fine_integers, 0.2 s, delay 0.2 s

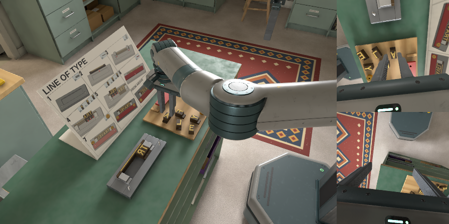R 425 -175 1095, 0 0 -100, 0 100 0, 128. L 705 207 908, 0 0 -100, 99 -11 0, 29. Camera 450 789 1604, 27 -62 -74, -93 -37 -3
42491,-17468,109479,-10,-31399,17,12800,70454,20736,90762,23398,20951,-17,2915

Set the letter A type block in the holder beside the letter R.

42490,-17503,109477,-6,-31410,20,12800,70646,20785,89847,23406,20954,-28,2915
